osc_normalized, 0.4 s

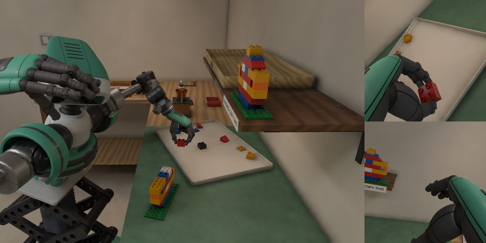R 405 -441 463, 58 42 -70, 80 -12 58, 96, tips 15 -12 123, 21 106 124, 4 106 125, -13 107 122, -28 104 102. L 487 153 96, 0 0 -100, -99 -13 0, 26, tips 15 -26 124, 24 -66 125, 6 -66 125, -10 -41 58, -21 -41 53. Base. Camera 683 -865 621, -17 91 -39, 98 19 1

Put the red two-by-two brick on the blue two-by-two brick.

[0.000, 0.000, 0.000, 0.000, 0.000, 0.000, -1.00, 0.000, 0.000, 0.000, 0.000, 0.000, 0.000, 0.000, 0.000, 0.000, 0.000, 0.000, 0.000, 0.000, 0.000, 0.000, 0.012, -0.700, 0.179, -0.004, -0.003, -0.143, 0.78, 0.000, 0.000, 0.000, 0.000, 0.000, 0.000, 0.000, 0.000, 0.000, -0.003, -0.005, -0.009, -0.001, -0.006, -0.011, 0.000, 0.000, 0.000]
